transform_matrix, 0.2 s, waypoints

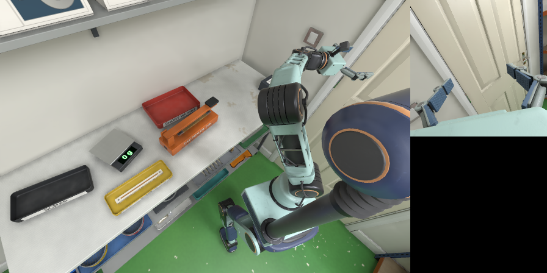R 342 -369 471, -15 -99 -8, -98 15 -11, 138. Base. Camera -80 452 873, 52 -23 -82, -32 -95 6
matrix: -0.125 -0.981 -0.146 0.342 -0.059 0.154 -0.986 -0.369 0.990 -0.114 -0.077 0.471; gripper: 0.138
base: 0.000 0.000 0.000

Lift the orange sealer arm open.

matrix: -0.198 -0.972 -0.128 0.346 -0.098 0.150 -0.984 -0.364 0.975 -0.182 -0.125 0.462
